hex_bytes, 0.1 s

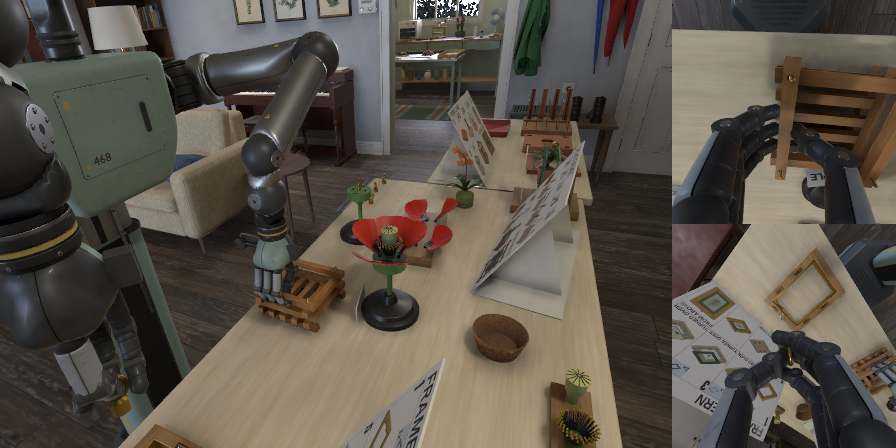R -229 286 243, 1 100 0, -44 1 90, 0, tips 0 0 143, 23 -4 143, 0 8 146, -23 -6 143. L -156 529 674, -1 100 -3, 47 3 88, 10, tips 0 16 145, 23 -12 146, 0 -12 147, -23 -12 146. Base. Camera 607, -3 48 88, 100 7 0

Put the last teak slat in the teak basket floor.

800800800800800800FF0800800800800800800800800800800800800804794807800800800FFF800800800800800800800800800800800800800800800
